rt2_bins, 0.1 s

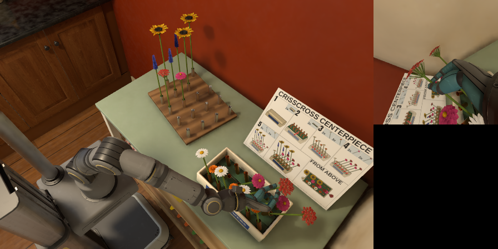R 458 -505 245, 100 -2 5, 0 -92 -39, 0, tips 13 32 104, 14 47 105, 5 36 57. Base. Camera 51 -544 1017, 39 43 -81, 74 -68 -1

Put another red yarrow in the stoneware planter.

0 128 130 121 128 128 128 255 128 128 128 128 128 128 128 128 128 128 128 128
